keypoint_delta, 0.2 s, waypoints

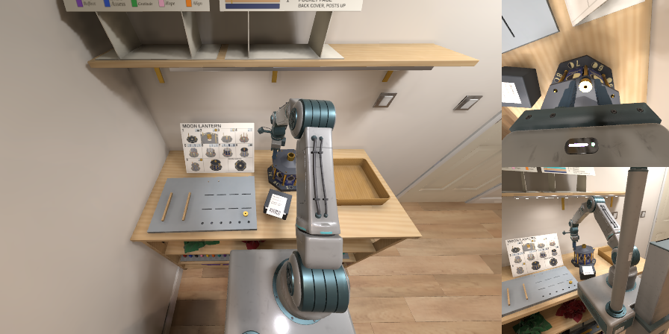R 133 655 670, 0 100 -1, 19 1 98, 34. Base. Head -1 49. Camera 812, 0 75 66, 100 0 0

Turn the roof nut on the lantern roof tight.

R502501499525501503471501500 B500500500 E500500
